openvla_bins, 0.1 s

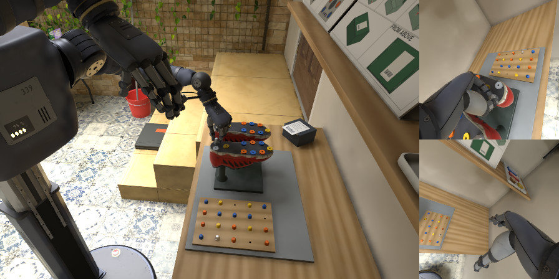R -105 -72 470, 0 79 61, 89 28 -35, 96, tips 15 -12 123, 21 106 124, 4 106 125, -13 107 122, -28 104 102. L 29 -3 1028, 0 79 61, -66 -46 59, 1, tips 23 -36 123, 15 -60 125, 7 -45 63, -11 -42 56, -22 -42 51. Base. Camera 843, 0 -79 -61

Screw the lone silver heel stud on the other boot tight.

128 128 128 128 128 128 255 128 128 128 128 128 128 128 128 128 128 128 128 128 128 128 128 128 128 128 128 128 0 128 128 128 128 128 128 128 128 128 128 128 128 128 128 128 128 128 128
